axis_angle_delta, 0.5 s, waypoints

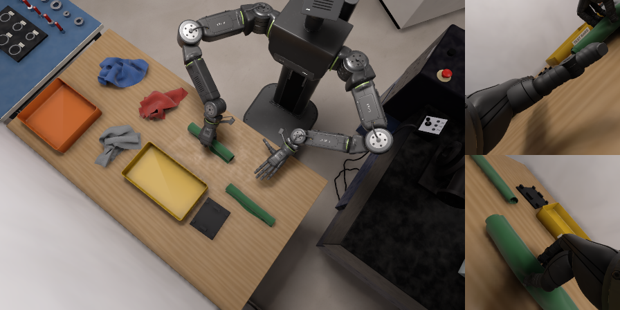R 577 -139 861, -1 0 -100, 99 12 -1, 22, tips 21 9 105, 19 45 106, 3 42 107, -11 40 102, -23 40 92. L 527 129 841, 40 -11 -91, -88 23 -41, 81, tips 103 -3 28, 23 -122 80, 4 -129 85, -15 -122 82, -34 -104 71. Base. Camera 874 176 2095, -24 -16 -96, -55 84 0

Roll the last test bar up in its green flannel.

right position: -3.2 0.3 -1.5; gripper: 0.7; thumb: -0.3 5.1 -2.1; index: -0.5 -2.7 -1.4; middle: 0.2 -1.5 -0.9; ring: 0.1 -0.5 -0.3; little: 0.0 0.0 0.0
left position: 0.0 0.0 0.0; thumb: 0.0 0.0 0.0; index: 0.0 -0.1 -0.1; middle: 0.0 0.0 0.1; ring: 0.0 0.0 0.0; little: 0.0 0.0 0.0
base: 0.0 0.0 0.0
